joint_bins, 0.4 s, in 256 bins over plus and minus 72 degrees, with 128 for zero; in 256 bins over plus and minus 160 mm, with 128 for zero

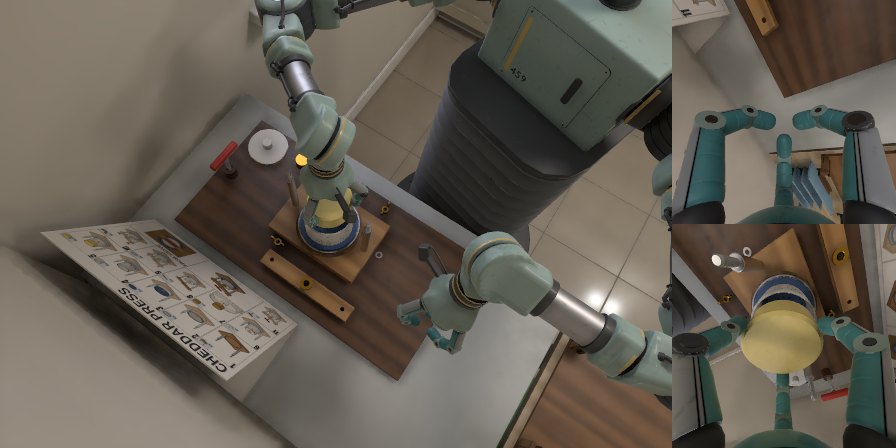R joints 85 30 -81 102 -134 119 -106, 490 -118 185, 0 0 -100, 74 -67 0, 86, tips 0 -54 147, 44 24 147, -44 23 147. L joints 89 43 -87 118 -140 104 -120, 511 178 201, 32 -3 -95, -90 -32 -30, 22, tips 0 19 132, 16 -9 132, -16 -9 132. Torso joints 433. Base. Camera 705 174 1031, -22 -27 -94, -78 63 0

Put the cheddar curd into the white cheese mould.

128 128 128 128 128 128 128 128 128 128 128 128 128 128 128 129 128 128 128 128 128 128 128 128 40 128 128 128 128 128 128 128 128 128 128 128 128 128
